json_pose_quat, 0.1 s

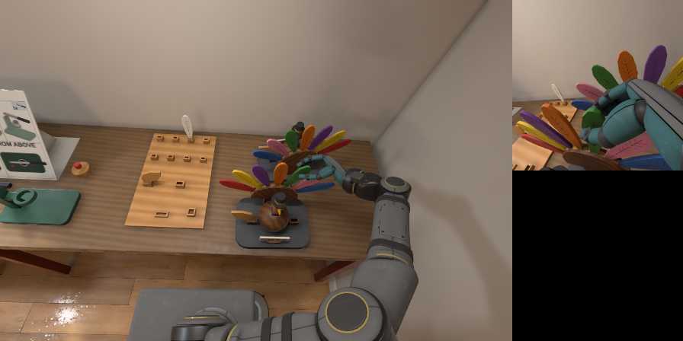R 451 -215 237, -3 90 -43, 100 -1 -9, 21, tips 12 22 105, 18 56 106, 4 56 105. Base. Camera 108 -62 770, 53 -5 -85, 1 -100 6
{"arm": {"position": [0.451, -0.215, 0.237], "rotation": [0.401, -0.618, -0.576, -0.353], "gripper": 0.021, "thumb": [0.012, 0.022, 0.105], "index": [0.018, 0.056, 0.106], "middle": [0.004, 0.056, 0.105]}, "base": [0.000, 0.000, 0.000]}

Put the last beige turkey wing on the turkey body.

{"arm": {"position": [0.452, -0.227, 0.251], "rotation": [0.401, -0.617, -0.577, -0.354]}}
